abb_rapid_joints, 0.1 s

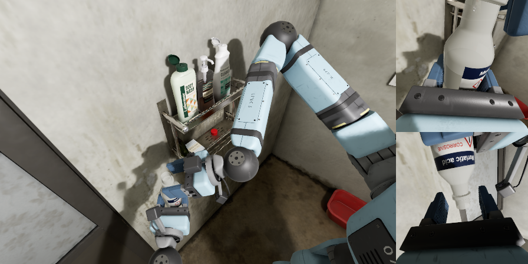R joints -45 136 52 129 36 -65 104, 588 -218 1478, 94 1 -34, -1 100 0, 58. L joints 80 7 -87 80 -8 16 -92, 602 -230 1379, 1 -100 0, -100 -1 0, 54. Torso joints 546. Camera 486 16 1867, 8 -72 -69, -100 -3 -8
T_ROB_R: MoveAbsJ [-44.9,135.7,51.9,129.2,35.8,-64.7,104.1], vmax, fine, tool0;
T_ROB_R: g_MoveTo 58.0;
T_ROB_L: MoveAbsJ [79.5,7.3,-87.4,80.3,-8.1,16.5,-92.5], vmax, fine, tool0;
T_ROB_L: g_MoveTo 54.0;
Set_torso [545.7];

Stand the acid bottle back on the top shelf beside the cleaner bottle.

T_ROB_R: MoveAbsJ [-46.4,136.0,52.4,127.2,35.3,-63.7,103.4], vmax, fine, tool0;
T_ROB_L: MoveAbsJ [79.6,7.3,-87.4,80.5,-8.1,16.4,-92.4], vmax, fine, tool0;
T_ROB_L: g_MoveTo 44.3;
